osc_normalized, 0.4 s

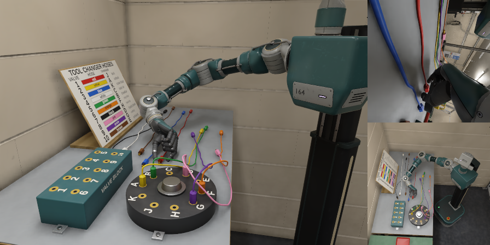R 498 -226 12, 56 60 -57, -76 64 -7, 17, tips 15 25 125, 14 69 125, 7 43 74, -9 40 66, -21 39 59. Base. Camera 808 504 404, -45 -83 -32, -88 47 1

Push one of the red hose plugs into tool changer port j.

[0.001, 0.002, 0.001, 0.000, 0.002, 0.010, 1.00, 0.001, 0.044, 0.000, 0.003, -0.051, 0.001, 0.000, 0.000, 0.000, 0.000, 0.000, 0.000, 0.000, 0.000, 0.000, 0.000, 0.000, 0.000]
